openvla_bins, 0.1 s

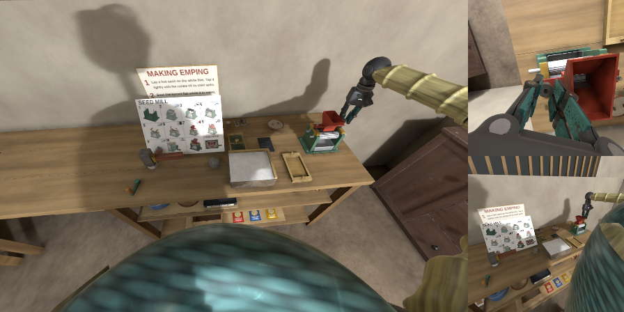R 568 -194 796, 1 65 76, -94 -24 22, 22. Camera 675, 0 -64 -77

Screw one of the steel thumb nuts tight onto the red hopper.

128 129 129 128 128 128 0
